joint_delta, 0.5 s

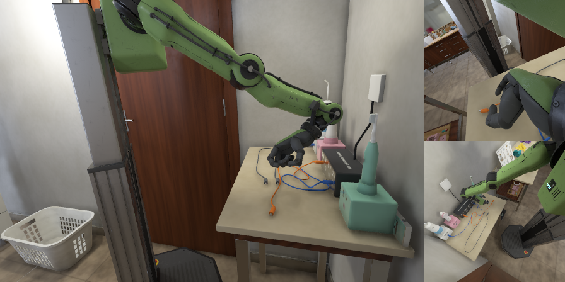R joints 47 11 18 -114 -111, 405 -320 107, -54 -58 -61, -53 80 -28, 14, tips 17 26 106, 17 68 108, 6 43 74, -10 40 66. Torso joints 870. Base. Camera 76 -828 373, 22 94 -27, 96 -25 -9

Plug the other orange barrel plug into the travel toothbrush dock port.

R458511498500070501t500500500i500500501m500500500r500500500
